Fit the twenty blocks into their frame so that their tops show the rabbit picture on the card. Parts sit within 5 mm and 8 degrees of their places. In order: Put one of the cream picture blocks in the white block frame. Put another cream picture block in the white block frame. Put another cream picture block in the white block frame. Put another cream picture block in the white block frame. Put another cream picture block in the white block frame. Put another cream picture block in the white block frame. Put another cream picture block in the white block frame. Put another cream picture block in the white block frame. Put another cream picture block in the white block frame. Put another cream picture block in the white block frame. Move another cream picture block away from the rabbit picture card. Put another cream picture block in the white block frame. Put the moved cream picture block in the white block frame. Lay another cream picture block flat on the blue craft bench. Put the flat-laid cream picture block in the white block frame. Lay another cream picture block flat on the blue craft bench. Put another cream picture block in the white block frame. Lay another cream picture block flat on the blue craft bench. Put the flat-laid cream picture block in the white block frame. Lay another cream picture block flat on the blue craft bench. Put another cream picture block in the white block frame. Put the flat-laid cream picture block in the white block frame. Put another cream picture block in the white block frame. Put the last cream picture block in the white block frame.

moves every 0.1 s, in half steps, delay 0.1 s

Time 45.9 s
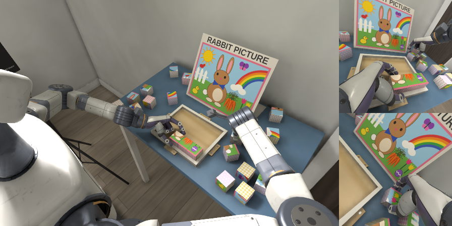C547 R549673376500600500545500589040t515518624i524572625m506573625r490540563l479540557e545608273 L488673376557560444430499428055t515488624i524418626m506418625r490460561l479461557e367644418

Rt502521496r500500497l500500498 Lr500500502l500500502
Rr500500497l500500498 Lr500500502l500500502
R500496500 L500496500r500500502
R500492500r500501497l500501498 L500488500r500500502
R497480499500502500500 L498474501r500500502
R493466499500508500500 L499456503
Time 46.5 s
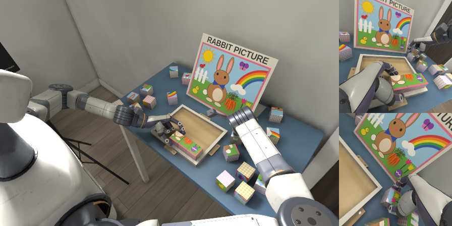C547 R549672376500600500545500589040t515518624i524572625m506573625r490540558l479540553e545608272 L488672376557560444430499428054t515488624i524418626m506419625r490459565l478461560e368643419

R486450499500520500500r499501498l500501498 L500454513504498503500
R478440498500532500500e499468512 L500462530507494505500e505480509
R470442498500546500500 L501478561510488510500e500460518
R462454497500556500500r500502499 L500490593513482516500e500448521
R456470498498564501500 L501494622518478522500
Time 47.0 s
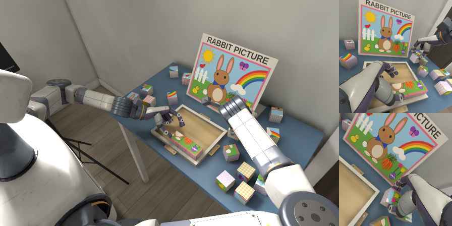C547 R544659375500600500566500575040t515518624i524572625m506573625r490541556l478542551e545601276 L488664384557565450435499424054t515488624i524418626m506419625r490459566l479461560e368634423

R455486497498566501500 L500496633520476525500
R455494497498568501500 L501496640519474528500
R457500496499568498500 L501496640518472529500
R455500497497568499500e478500575 L504496640518472529500
R455502497498568501500e473496578 L504498640516472530500
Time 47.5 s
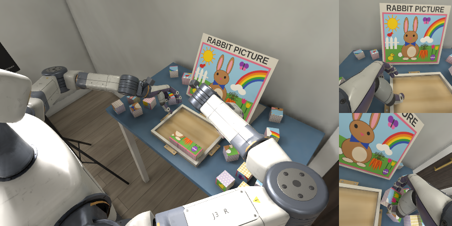C547 R533656374500600500596500528040t515518624i524572625m506573625r490543556l478542551e541601292 L488663418548583473453499412054t515488624i524418626m506419625r490459566l479461560e372625426

R455502497498568501500e470478575 L503498643514472531500e549468510
R455502497498568501500e464460573 L503498643512472532500e561468508
R455500497498568501500e459446572 L503496643512472532500e571470505
R455500497498566501500e456444566 L505498642511472533500
R457502496499564498500e455450560 L506498639511472533500
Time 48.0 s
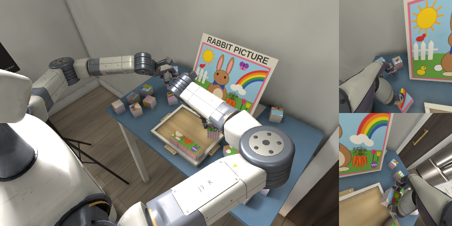C547 R524657373499600500597501476040t515518624i524572625m506573625r490543556l478542551e535595306 L488664451531595490472499404054t515488624i524418626m506419625r490459566l479461560e382619428

R461506496500560500500e457460552 L507500637508472532500
R467514497500552500500e465478541 L507500628507474530500
R476524497498538501500e476498531 L504500611505478527500
R483534498498526501500e483504523 L506502588504484520500
R490536498501514502500e486498516 L503506557505490513500
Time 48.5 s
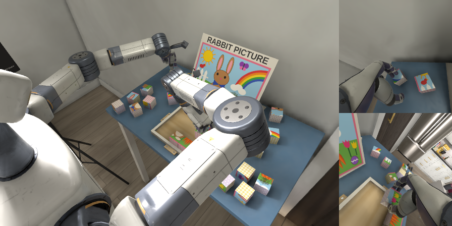C547 R514660372500600500575500434040t515518624i524572625m506573625r490543556l478542551e525587319 L488663485505600498495498400054t515488624i524418626m506419625r490459566l479461560e412613423

R496532500501506502500i498487497m500492498 L503512530504494507500
R498520501500502500500 L499512512
R500512500 L500510504
hold
L500504500
